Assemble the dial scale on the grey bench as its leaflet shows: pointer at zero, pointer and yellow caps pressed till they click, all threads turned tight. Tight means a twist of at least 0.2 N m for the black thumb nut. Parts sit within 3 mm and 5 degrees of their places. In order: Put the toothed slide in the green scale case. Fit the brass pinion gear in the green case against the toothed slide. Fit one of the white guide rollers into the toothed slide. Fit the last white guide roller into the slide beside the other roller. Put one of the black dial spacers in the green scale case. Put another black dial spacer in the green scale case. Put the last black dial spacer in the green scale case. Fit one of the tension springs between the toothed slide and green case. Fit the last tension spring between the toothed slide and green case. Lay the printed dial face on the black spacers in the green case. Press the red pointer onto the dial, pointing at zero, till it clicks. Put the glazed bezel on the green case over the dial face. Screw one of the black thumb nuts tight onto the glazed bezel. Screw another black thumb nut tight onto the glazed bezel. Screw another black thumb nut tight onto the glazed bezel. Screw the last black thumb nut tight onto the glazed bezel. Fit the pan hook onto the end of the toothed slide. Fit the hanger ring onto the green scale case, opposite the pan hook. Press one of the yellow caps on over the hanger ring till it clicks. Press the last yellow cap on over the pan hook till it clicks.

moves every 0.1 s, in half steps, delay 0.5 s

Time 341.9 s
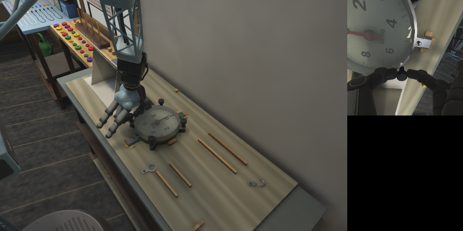C543 R455662414485599504431492428018t500471658i530625657m500512661r470625657e465495351

Rt500519492i500492506m500473482r500492506
Ri500492506r500492506
Ri500492505r500492506
Ri500492505m500473481r500492505
R496506498i500492505r500495503
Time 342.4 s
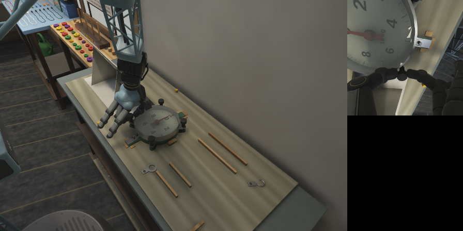C543 R456662414485599504431493428017t500472658i530618662m500513661r470619662e465495351

Ri500492505r500498501
Ri500492504r500496502
hold
Ri500495502r500495503
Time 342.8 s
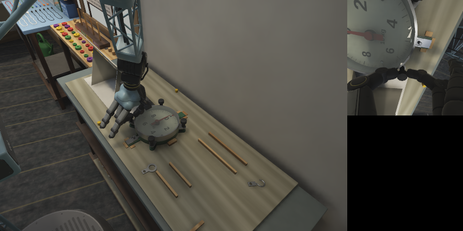C543 R456662414485599505431493428017t500472658i530610668m500513662r470611668e465495351

Ri500496502r500496502
hold
hold
R497504497t500512495i500500499m500483489
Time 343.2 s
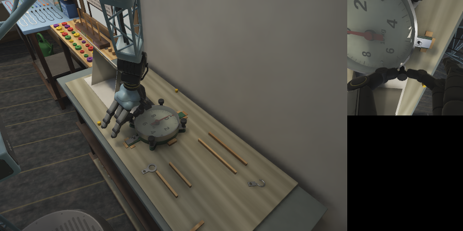C543 R456662414485599505431493428017t500472658i530599674m500513661r470605672e465495351

R497502497t500502499i500501499m500497498r500501500
Rt500499500m500501500
hold
R498500499t500499500i500501500m500502500
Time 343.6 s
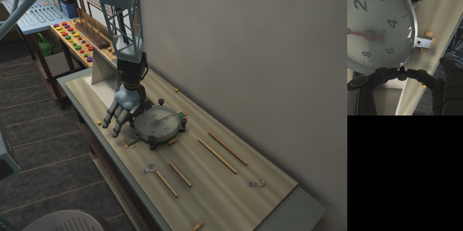C543 R456662414485599505431493428017t500472658i530594676m500512662r470600674e465495351

R498500499t500499500m500502500
Rt500495500m500505500
Rt500494500i500513493m500509500r500511493
Ri500519489m500510499r500517489
Ri500520488m500507499r500517488
Rt500499501i500516488r500514489
Ri500511492r500505496
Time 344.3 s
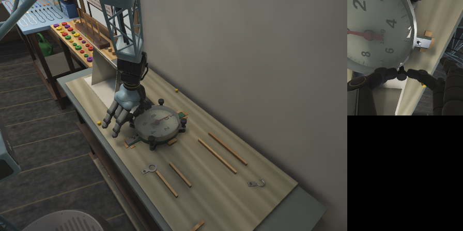C543 R455662414485599504431492428021t500470658i530596676m500515661r470601674e465495351

Rt500501500i500507494r500505496
Rr500505496
Rt500502500i500502498r500505495
Rt500503500
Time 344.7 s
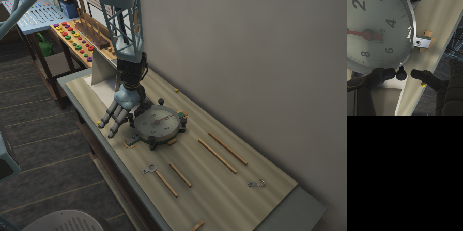C543 R455662414485599504431492428035t500466658i530617663m500524660r470617664e465495351

Rt500503500r500504496
R500502500t500503500r500503497
R500504500500498500500t500503500r500503497
R500506500t500503500m500497500r500504496
Rt500505500m500495499
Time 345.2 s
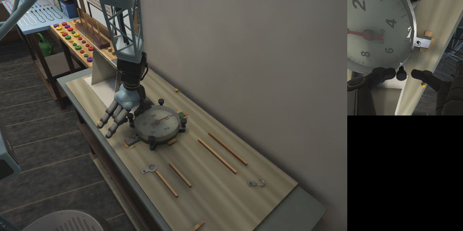C543 R455662414485599504431492428034t500466658i530624658m500524660r470621660e465495351

Rt500500501m500495500
Rm500495500
Rm500495500
Rm500495500
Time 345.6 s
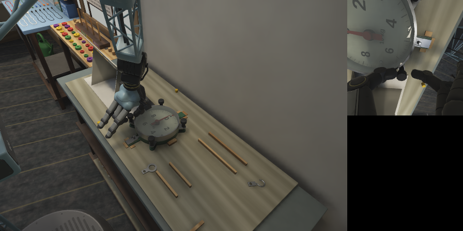C543 R455662414485599504431492428031t500470657i530624657m500524660r470620662e465495351

Rm500495500
Rm500495500
Rm500495500
Rm500495500
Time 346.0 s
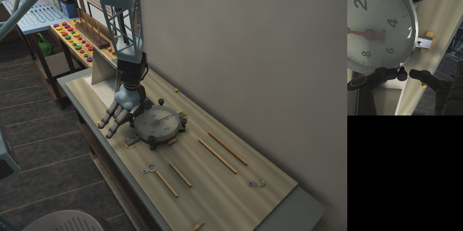C543 R456662414485599504431493428024t500471657i530624657m500519660r470619662e465495351

Rt500503500m500498499
Rt500509498i500496504m500490494r500503497
Rt500515494i500493506m500481487r500499500
Rt500518492m500475482r500496503
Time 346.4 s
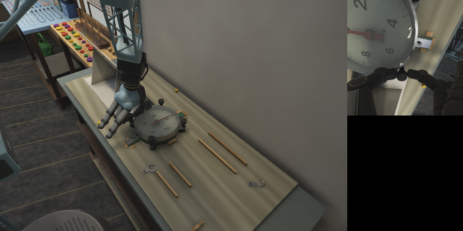C543 R455662414485599504431493428018t500471657i530624657m500513660r470619662e465495351

Ri500492506r500494504
Rt500519492i500492506m500474482r500496503
Ri500492506r500498502
Ri500492505
Ri500492505m500473481r500500499
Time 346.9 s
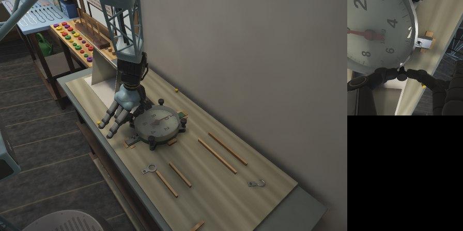C543 R456662414485599504431493428017t500472657i530619662m500512661r470614666e465495351

Ri500492505r500499500
Ri500492505r500496502
Ri500493504r500493504
hold
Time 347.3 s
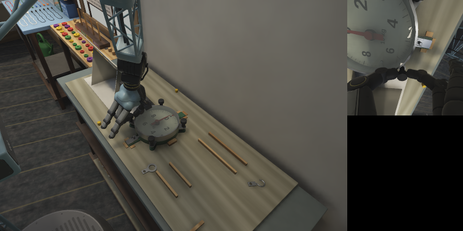C543 R456662414485599505431493428017t500472658i530610668m500513661r470608670e465495351

Rr500494503
R497508497
Ri500498501r500496502
hold
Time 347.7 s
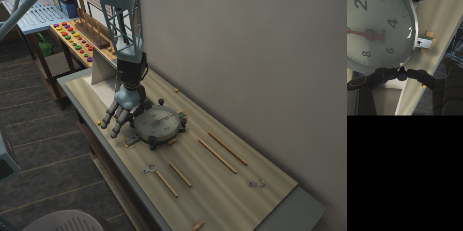C543 R456662414485599505431493428017t500472658i530601674m500513661r470605672e465495351

Rr500496501
hold
R497508497499508502500e497500512
R497508497499532502500e487490521
R496508498497554501500e480484528
R496508498497566501500e473480534
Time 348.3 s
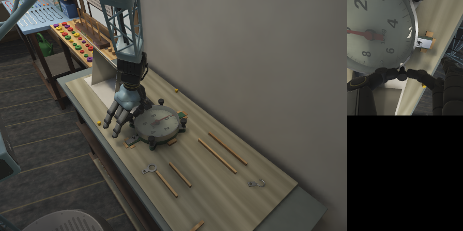C543 R456662414485599505431493428017t500472658i530597676m500513661r470597676e465495351

R497506501499568502500e469480539
R497506503500570500500
R497502512500568500500t500513495i500499500m500481488r500500501
R497500512500568500500t500511496m500485492
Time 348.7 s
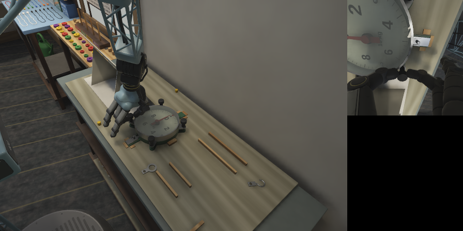C543 R456662414486599507422493438016t500473657i530597676m500513661r470595676e463493353

R499502513500568500500i500499500m500485492
R499502513500570500500t500512495i500498500m500484491r500499500
R501504513498560499500t500512495
R503504514498532499500
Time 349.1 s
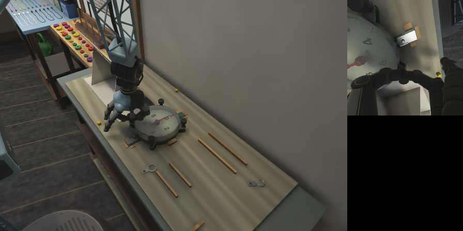C543 R455663413491599513401492489000t500482654i530597676m500500653r470595676e455487361

Rt500513494
Rm500484490
R502502501500500500500m500484490
Rt500512494m500485490
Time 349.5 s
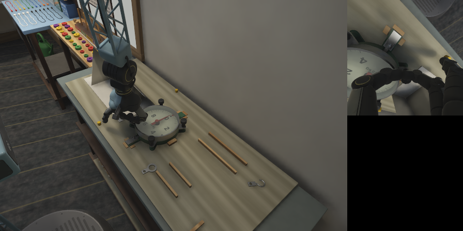C543 R454663412498599516407492536000t500483655i530594676m500501655r470594676e447484370

R501502503m500485489
hold
Rt500510493m500486489
Rt500508494i500503499m500489490r500502499
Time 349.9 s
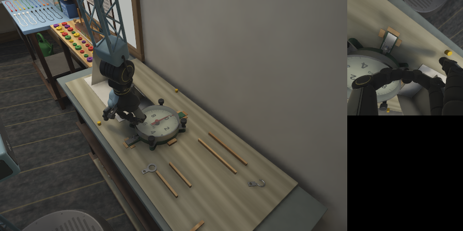C543 R454663412499599517409492540000t500484655i530594676m500501656r470594676e446483370

R500498504t500500498i500514494m500503497r500513493
R500496504t500489501i500519490m500520503r500525485
Rt500485503i500521487m500527506r500522487
Rt500487503i500515489m500525507r500515489
Rt500493502i500513490m500518505r500510492
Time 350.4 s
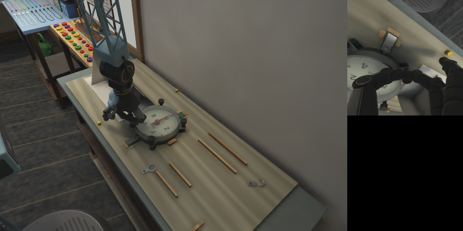C543 R454663412498599517409492540000t500484655i530594676m500501655r470595676e446483370

R500500500t500499501m500504501
Rm500499500
Rm500496500
Rt500501501
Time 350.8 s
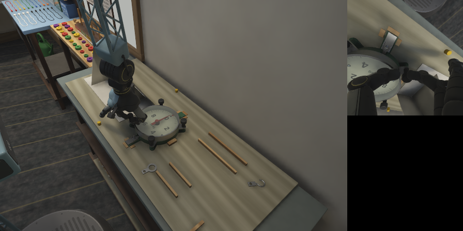C543 R454662413498599517409492540028t500473657i530617664m500524659r470618662e446483370

Rt500501501m500498500
Rt500502500m500498499
hold
R501502503500480500500
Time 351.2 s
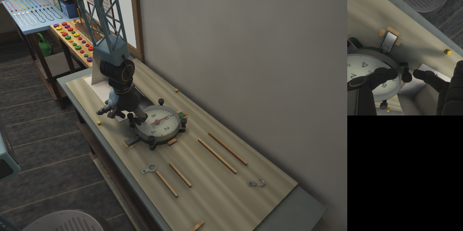C543 R454662413498599516409492540033t500471657i530625657m500528661r470625657e446483370

R503506508498438499500t500501500m500499500
R506508511498406499500t500501500
R506506507500394500500
R503504503499394502500t500499502e568544431
R504502502499394502500
R500502504501414503500t500498502m500497500
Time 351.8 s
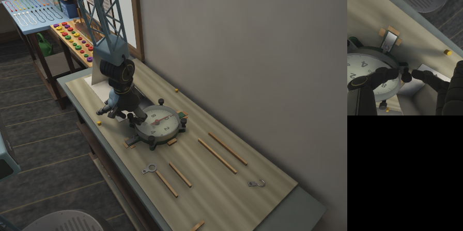C543 R454662413497599516405492530028t500473657i530625657m500525660r470625657e449484368

R498504504501454503500m500495500
hold
Rm500495500
Rm500495500
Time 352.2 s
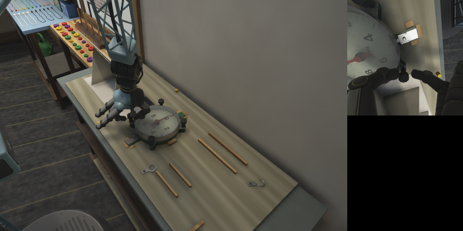C543 R455663414488599508410492456026t500475657i530625657m500524660r470625657e461492355

R494504500499498502500m500495500
Rm500495500
Rm500495500
Rm500495500
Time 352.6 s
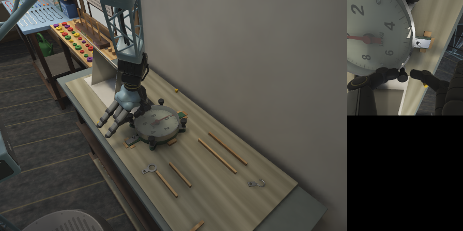C543 R456662414485599505427492432023t500473657i530625657m500520660r470625657e465495351

Rm500495500
Rt500502501m500499500
R495506502t500507498i500498501m500492495r500498502
Rt500513495i500495504m500483489r500494505
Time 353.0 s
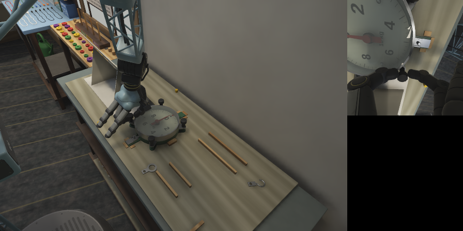C543 R456662414485599505428492432018t500473657i530625657m500514660r470625657e465495351

Rt500518492i500492507m500476483r500492506
Ri500492506r500492506
Rt500518492i500494504m500474483r500492506
Ri500495504r500492505
Ri500493505r500492505
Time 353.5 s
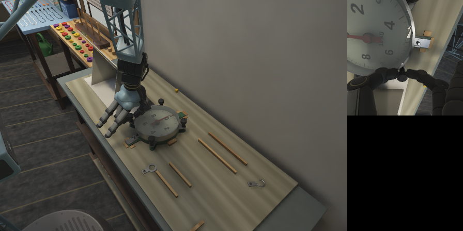C543 R456662414485599505428492431016t500473657i530622659m500512660r470624657e465495351

Ri500492505m500474482r500492505
Ri500496502r500492505
R493508501r500492505
Ri500498501r500492504
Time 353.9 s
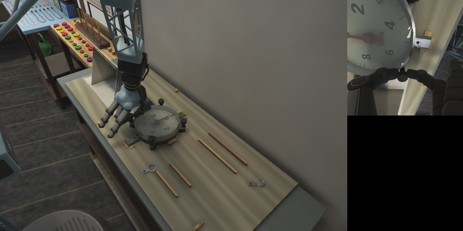C543 R456662414485599505428492431015t500474657i530612667m500512661r470616664e465495351

Ri500495503r500492504
hold
hold
hold
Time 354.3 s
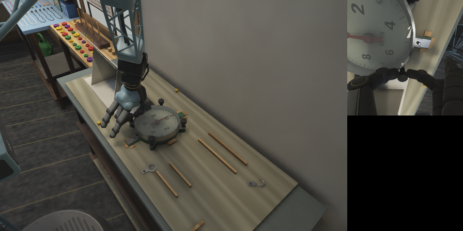C543 R456662414485599505428492431015t500474658i530604672m500512661r470605671e465495351

R493508501500526500500
R493508501500550500500
R492508503499564502500
R493508506499566502500
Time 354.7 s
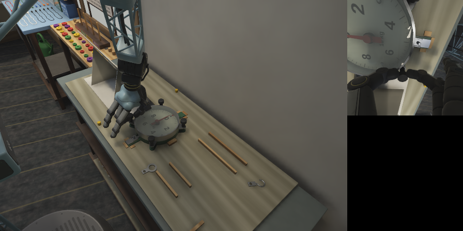C543 R456662414485599505428492431015t500474658i530601674m500512661r470596675e465495351

R494506508500566500500
R493502512500566500500t500512495m500485492r500499500
R495500511500566500500t500512496
R497502512500566500500
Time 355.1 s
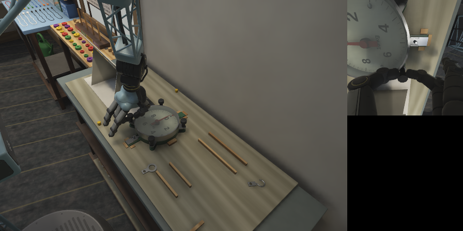C543 R456663413487599508414493450011t500476657i530600675m500511660r470596676e461492354

R497502512498566499500t500513495m500484491
R498504514498562499500t500513494
R501504513498538499500t500514494
Rm500484490
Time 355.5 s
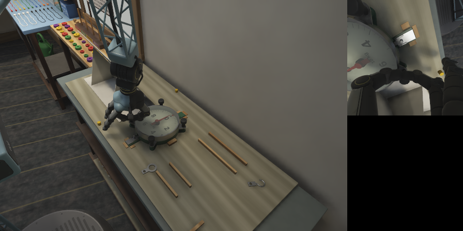C543 R455663413491599513401492490000t500482654i530600675m500501653r470595676e456488360

R505504515
R501502503500500500500m500484489
Rt500513493
Rt500512493m500485489
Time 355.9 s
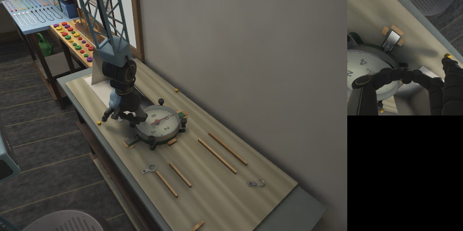C543 R454663412498599516408492539000t500483655i530600675m500500655r470595676e447484370

hold
Rt500511493m500486489
Rt500510493m500487489r500501500
R500498504t500503496i500507496m500498495r500509496
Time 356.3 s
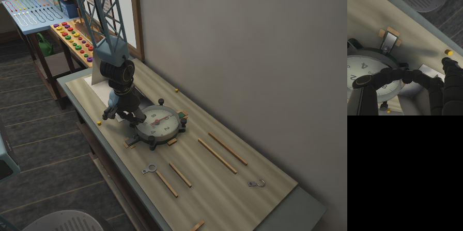C543 R454663412498599517409492540000t500484656i530600675m500501656r470595676e447483370

R500496504t500492500i500514491m500516502r500520489
Rt500485503i500522484m500527505r500522486
R501498503t500485503m500528507r500521485
Rt500490503i500512490m500524507
Rt500497501i500506495m500509502
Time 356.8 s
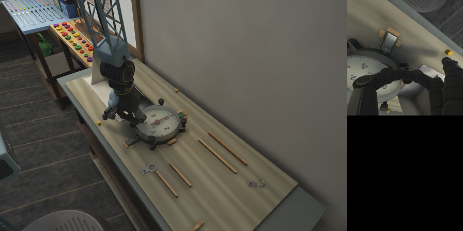C543 R455663412498599516409492540000t500484655i530600674m500501655r470595676e447483370

Rt500500501m500499500r500503497
Rt500502501m500495499r500502499
hold
Rt500503501m500497500
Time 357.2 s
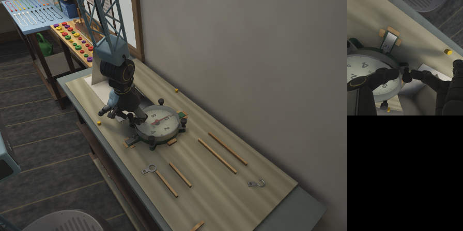C543 R455662413498599516409492540034t500471657i530622659m500528660r470621659e446483370

Rm500498500
Rt500503500
R499502502500490500500m500499500
R501506507500452500500t500502500m500499500
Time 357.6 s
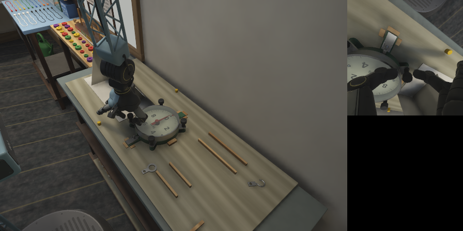C543 R455662413498599516409492540032t500472658i530625657m500527660r470625656e446483370

R504508510498412499500t500502500m500498500
R508506508498394499500
R507504505500394500500t500498502m500499500e573546424
R503504503501394503500e571550428
R500504504501402503500t500497502m500498500
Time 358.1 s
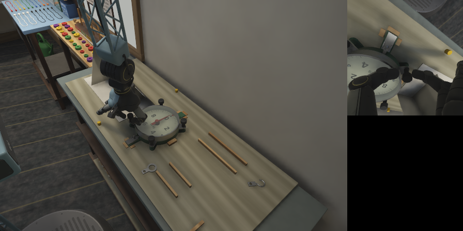C543 R454662413498599516406492534027t500475658i530625657m500526660r470625657e448484368

R497504507501440503500t500498501m500495500
R492504508501478503500m500495500
Rm500495500
Rm500495500
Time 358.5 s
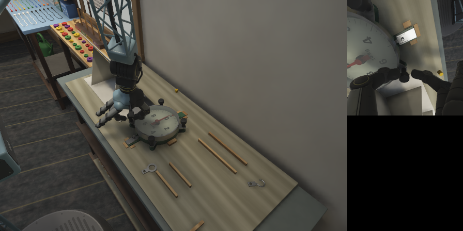C543 R456663413489599509408493462024t500476657i530625657m500524660r470625657e462492354

Rm500495500
Rm500495500
Rm500495500
Rm500495500
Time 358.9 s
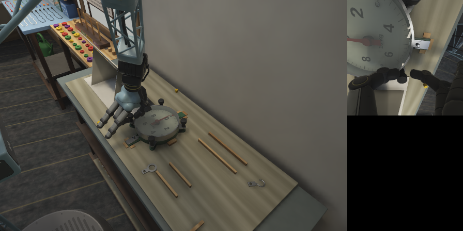C543 R457663413485599505427492432021t500475657i530625657m500520660r470625657e466496349

Rm500495500
Rm500495500
Rt500502501i500498501m500497498r500499501
Rt500507498i500494505m500491493r500496503
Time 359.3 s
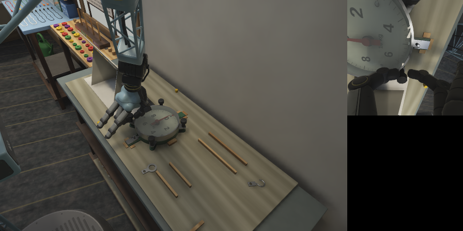C543 R457663413485599505427492432015t500475656i530625657m500514660r470625657e466496349

Rt500512496i500493506m500484488r500493506
Rt500515493i500492506m500480485r500493506
Ri500492506r500492506
Rt500517493i500492506m500479486r500492506
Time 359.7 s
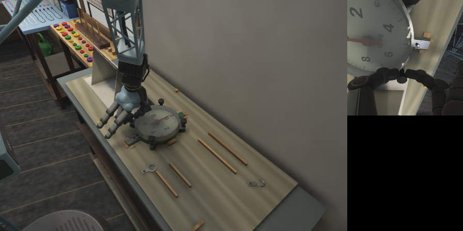C543 R457663413485599505427492432009t500475656i530625657m500508660r470625657e466496349

Ri500492505m500487494r500492506
Rt500516494i500492505r500492505
Rt500517493i500492505m500485493r500492505
R484504508498498499500t500517492i500492505m500485492r500494504
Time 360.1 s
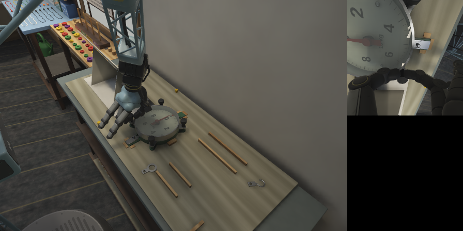C543 R457663413485599505427492432000t500479656i530617663m500500654r470618662e467496349

R484506508i500492505m500484491r500493504
Rt500518491i500492504r500495503
Rm500483490r500498501
Rr500498501
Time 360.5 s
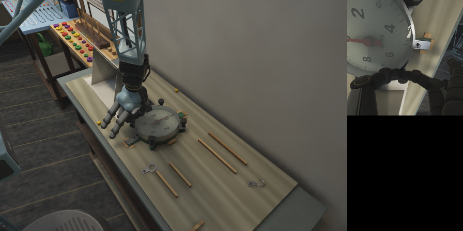C543 R457663413485599505427492432000t500480657i530607670m500499654r470608670e467496348

R484508508i500497501
hold
hold
R484506508i500501500m500484490
